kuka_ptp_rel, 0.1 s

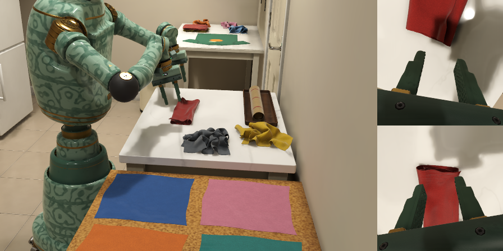R joints 71 36 -68 126 107 -132 27, 435 -134 931, 27 -1 -96, -95 -18 -26, 39. L joints 63 33 -59 127 113 -146 44, 428 133 929, 25 1 -97, -97 1 -25, 40. Torso joints 294. Base. Camera 630 -1650 1461, -8 92 -38, 100 9 2

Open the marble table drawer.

R: PTP_REL {A1 0.18, A2 0.32, A3 0.36, A4 -0.40, A5 1.03, A6 0.45, A7 0.02}
L: PTP_REL {A1 0.96, A2 0.26, A3 -0.62, A4 -0.55, A5 0.15, A6 1.18, A7 -1.01}
